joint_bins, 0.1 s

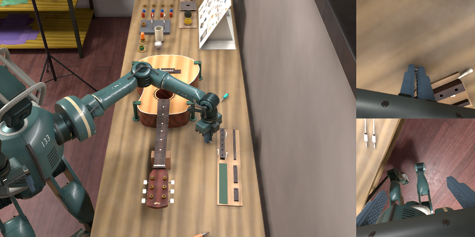R joints 155 34 -111 98 -36 102 -120, 324 -140 1132, 0 0 -100, 0 -100 0, 110. L joints 33 99 -42 78 -81 83 166, 321 649 812, -1 1 -100, -6 100 1, 6. Torso joints 244. Base. Camera 1193 -247 2132, -55 46 -69, 66 75 -2

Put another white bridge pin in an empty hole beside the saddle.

128 128 128 128 128 128 128 255 129 129 132 128 127 134 128 0 128 128 128 128
